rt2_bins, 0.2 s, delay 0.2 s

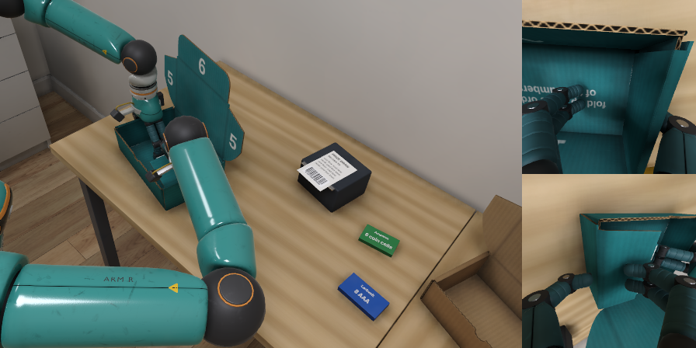R 510 -30 74, 25 44 -86, -8 90 44, 39, tips 0 -29 130, 12 26 129, -12 28 130. L 520 149 16, 0 -3 -100, 3 100 -3, 71, tips 0 46 145, 12 -43 145, -12 -42 144. Base. Camera 168 -622 768, 48 51 -71, 78 -62 8

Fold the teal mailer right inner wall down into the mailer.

0 129 128 119 113 114 123 170 128 128 128 128 128 128 128 128 128 128 128 128 128 128 128 115 128 128 128 128 128 128 128 128 128 128 128 128
